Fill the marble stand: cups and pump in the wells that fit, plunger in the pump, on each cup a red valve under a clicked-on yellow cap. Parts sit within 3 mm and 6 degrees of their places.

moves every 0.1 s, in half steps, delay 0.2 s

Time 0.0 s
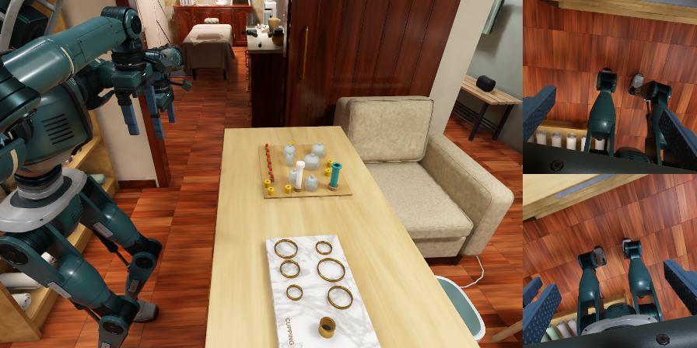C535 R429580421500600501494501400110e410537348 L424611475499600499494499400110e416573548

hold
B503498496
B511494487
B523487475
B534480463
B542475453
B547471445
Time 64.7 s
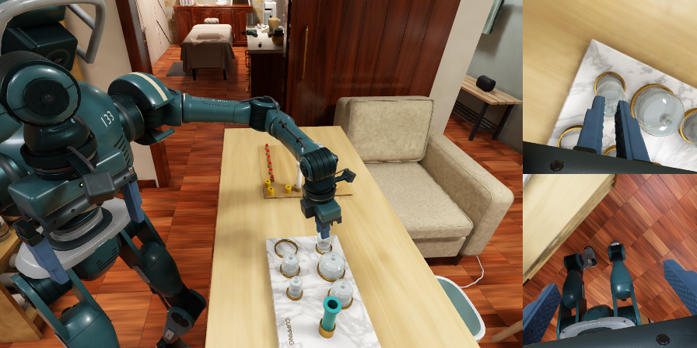C535 R445580322500600500452501412110e392543271 L539640386520598506529500404013e502588452

L500504500498500510500
L504502501496500516500
L506504502495500519500
L509504504494500521500
L510502502495500519500
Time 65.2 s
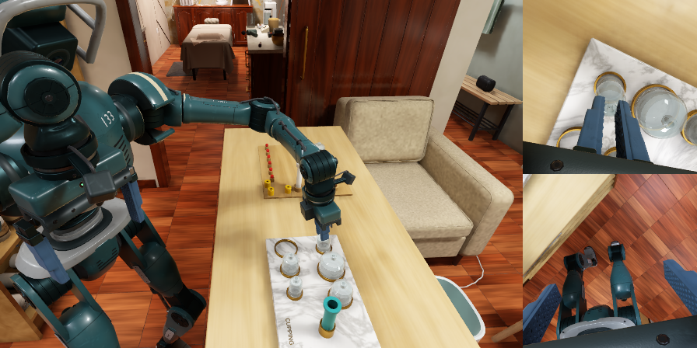C535 R445580322500600500452501412110e392543271 L540641386512599504529500404013e502589452

L506502500496500511500
L502500501e500494500
Le499494502
hold
hold
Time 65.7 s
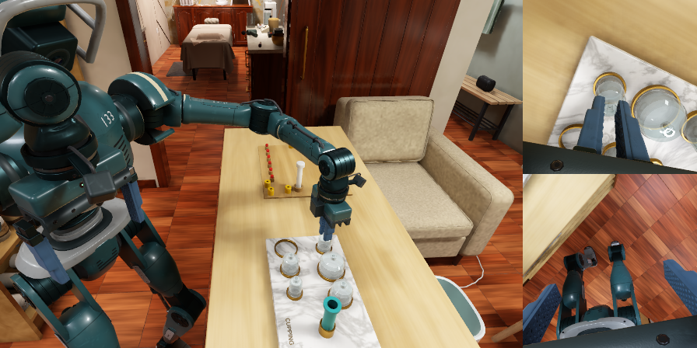C535 R445580322500600500452501412110e392542271 L541642386500600500529500404013e502589450

L500502500
L500504500
L502506501
L500504500500500500513
L500502500
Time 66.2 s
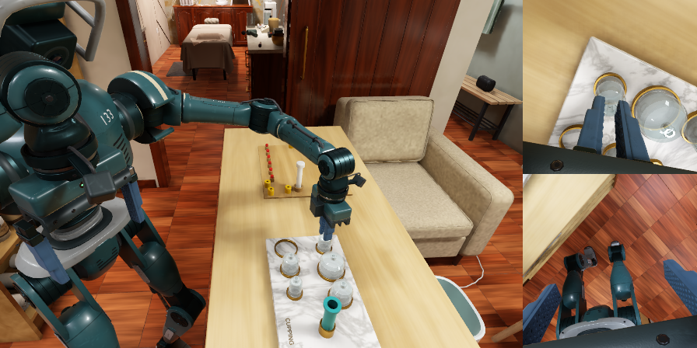C535 R445580322500600500452501412110e392542271 L541643386500600500529500404013e502589450

hold
hold
L500498500
L500488500
L500476504500500500508
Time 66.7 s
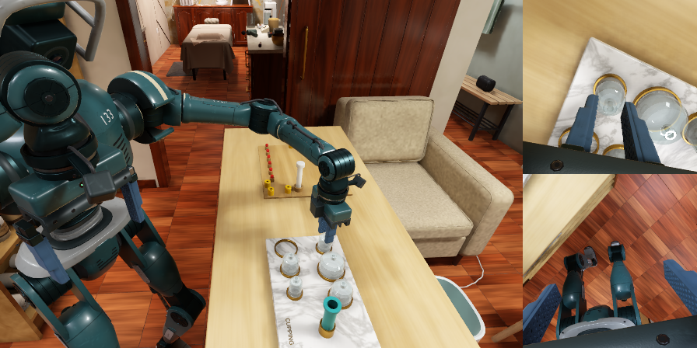C535 R445580322500600500452501412110e392542271 L541643386500600500529500404026e502589450

L503468525
L507468550500498500500
L511474577500496500500
L512482597503494499500
L512490603503492499500e475486576
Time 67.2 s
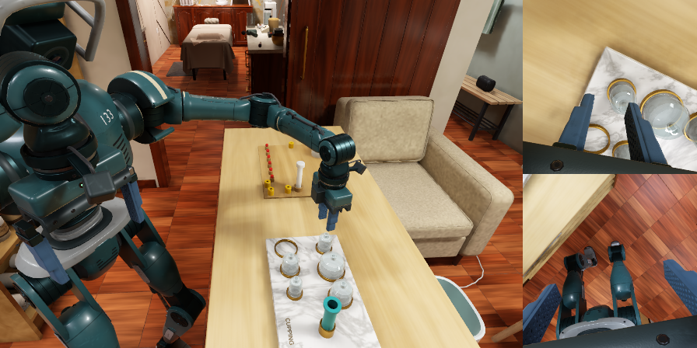C535 R445580322500600501452501412110e392542271 L542636394501600500530500405034e502587455

L514494604501492498500e472486573
L514496604501492496500e467492571
L514498604501492496500e468488563
L514500604503492499500
L514500604503492499500
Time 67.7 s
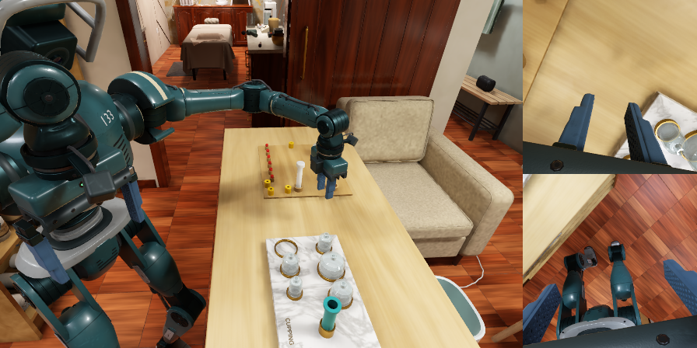C535 R445580322500600501452501412110e392542271 L546634422504600501537500407034e495584475

L514502604501494496500
L516500604501494496500
L516500604503492499500
L514500604503492499500
L514500604501492496500
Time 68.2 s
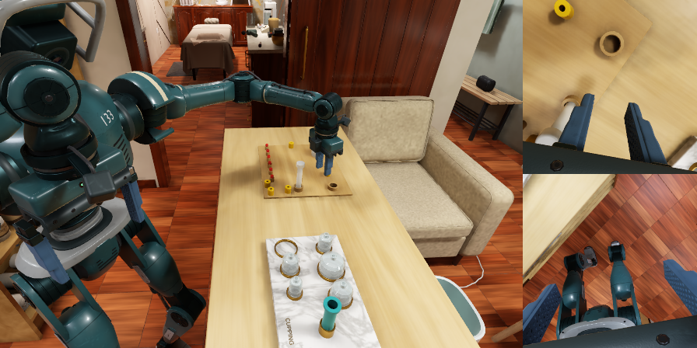C535 R445580322500600500452501412110e392542271 L550633451506600503543500410034e485581489

L514500604501492496500
L514500604501492496500
L516502604503492497500
L516504604503494497500
L515506602501494496500
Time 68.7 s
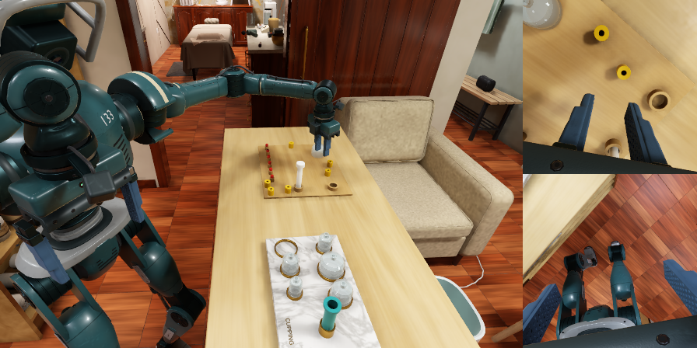C535 R445580322500600501452501412110e392542271 L554634483508600505550500414034e477579497

L512510597501494498500
L511512588503496499500
L510514570
L507516554
L506518534
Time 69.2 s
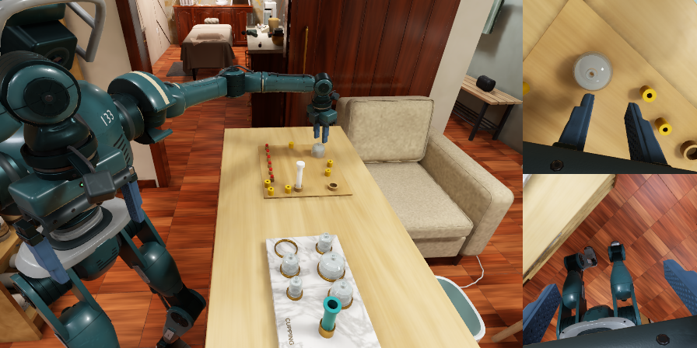C535 R445580322500600500452501412110e392542271 L557636506510599506554500416034e477580497

L504516519
hold
L500502500
hold
hold
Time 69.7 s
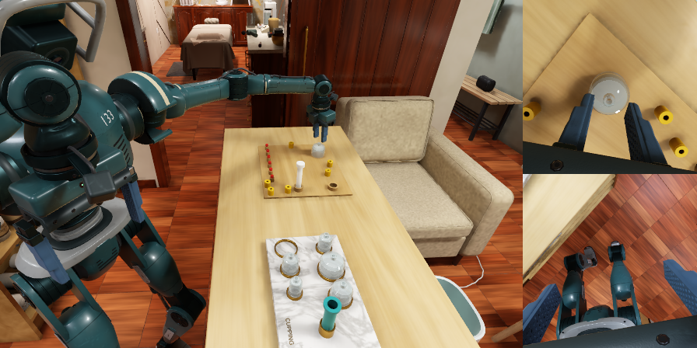C535 R445580322500600500452501412110e392542271 L558640512510599507554500416034e479581495

L502508501
L503516503
L502520501
L500520500
L500516500
L500512500
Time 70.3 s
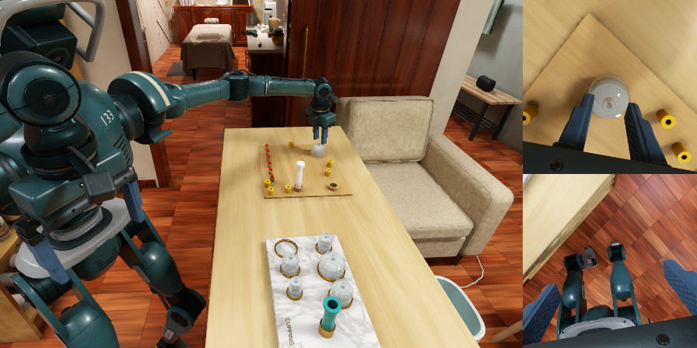C535 R445580322500600500452501412110e392542271 L559642513510599507554500416034e480582494

hold
L500502500
L500500500500500500475
hold
hold
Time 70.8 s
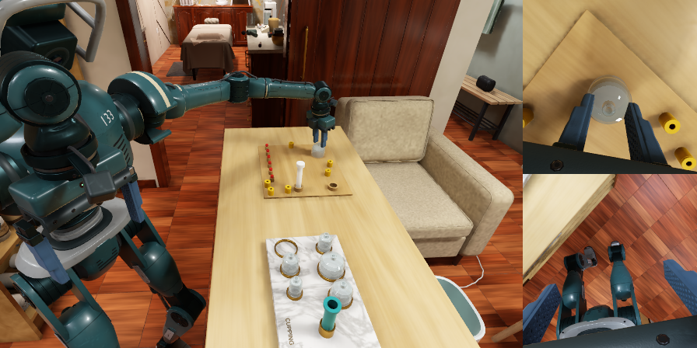C535 R445580322500600500452501412110e392542271 L559645513510599507554500416034e480583494

hold
hold
hold
hold
L500492500500500500495
L499480497500500500504
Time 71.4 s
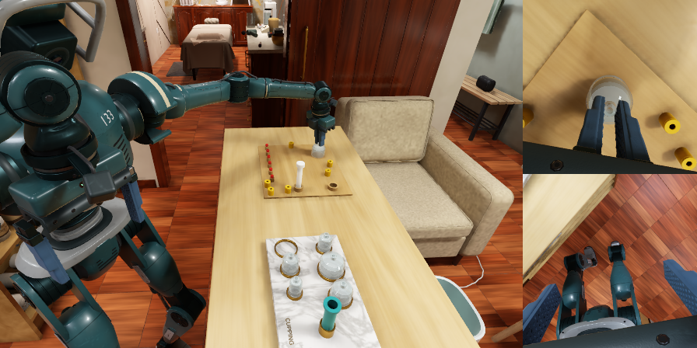C535 R445580322500600500452501412110e392542271 L559645513510599507554500416013e480583494

L497462480
L495450457
L492452431500504500500
L489462412498506499500
L488474401498508499500
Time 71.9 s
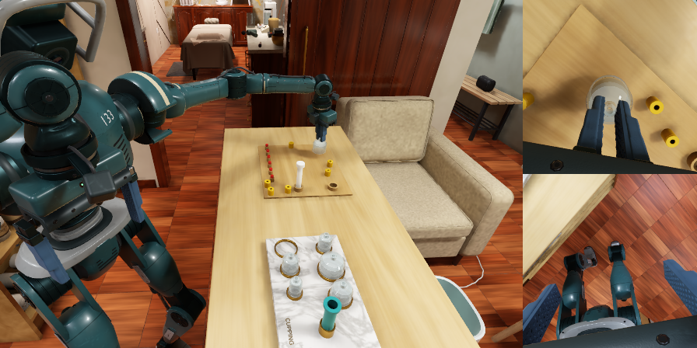C535 R445580322500600500452501412110e392542271 L558636506510599507553500415013e478581496

L485482398499508502500e501492503
L484492396499508502500e506494496
L483496397498508499500
L481500399498508499500
L479500398499508502500
